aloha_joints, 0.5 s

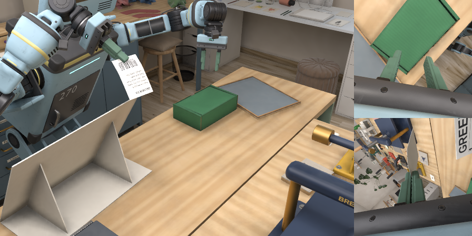R joints 141 49 -60 106 -104 96 -26, 539 -243 397, 80 11 -59, -60 22 -77, 0. L joints 131 48 -79 85 106 -98 -32, 560 270 181, 6 -25 -97, -96 -28 1, 43. Torso joints 384. Base. Camera 1153 -1033 808, -42 74 -52, 87 49 0
[2.284, 0.837, -1.382, 1.489, 1.845, -1.716, -0.562, 0.39, 2.467, 0.848, -1.053, 1.857, -1.807, 1.672, -0.448, 0.00, 0.384, 0.000, 0.000, 0.000]

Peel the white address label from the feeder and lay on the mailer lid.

[2.284, 0.837, -1.382, 1.490, 1.845, -1.716, -0.562, 0.39, 2.468, 0.849, -1.053, 1.857, -1.807, 1.672, -0.448, 0.00, 0.384, 0.007, 0.078, -0.041]
